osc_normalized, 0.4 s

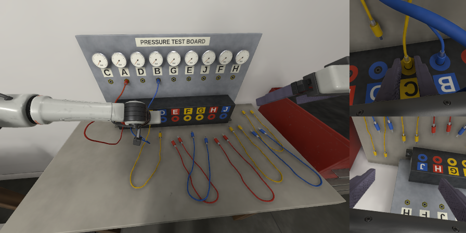R 441 -369 274, 64 0 -77, 0 100 0, 128. L 583 92 69, 64 1 -77, -1 100 0, 26. Base. Head -4 42. Camera 153 -6 486, 74 -5 -67, -7 -100 0

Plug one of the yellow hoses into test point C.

[0.000, 0.000, 0.000, 0.000, 0.000, 0.000, -1.00, -0.050, -0.003, 0.057, 0.000, 0.000, 0.000, 0.59, 0.000, 0.000, 0.000, 0.000, 0.000]
